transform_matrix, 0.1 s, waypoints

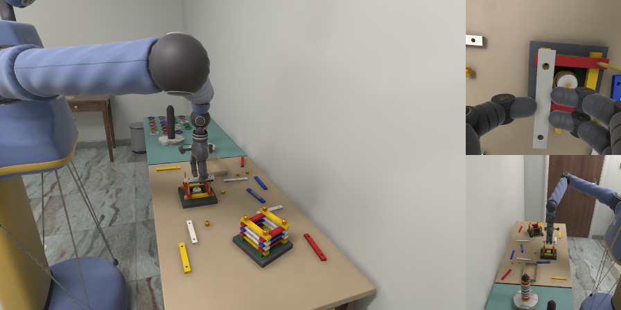R 630 -250 114, 0 1 -100, 6 100 1, 13, tips 0 -19 158, 15 17 160, -15 17 160. Base. Camera 355 -1170 644, 38 84 -40, 92 -39 5
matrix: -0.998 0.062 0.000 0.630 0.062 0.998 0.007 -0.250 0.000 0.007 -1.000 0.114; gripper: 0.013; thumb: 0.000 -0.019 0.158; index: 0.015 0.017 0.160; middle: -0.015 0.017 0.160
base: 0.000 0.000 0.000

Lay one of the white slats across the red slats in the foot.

matrix: -0.998 0.058 0.005 0.631 0.058 0.998 0.000 -0.249 -0.005 0.000 -1.000 0.112; gripper: 0.000; thumb: 0.000 -0.014 0.156; index: 0.015 0.013 0.158; middle: -0.015 0.013 0.158
base: 0.000 0.000 -0.001
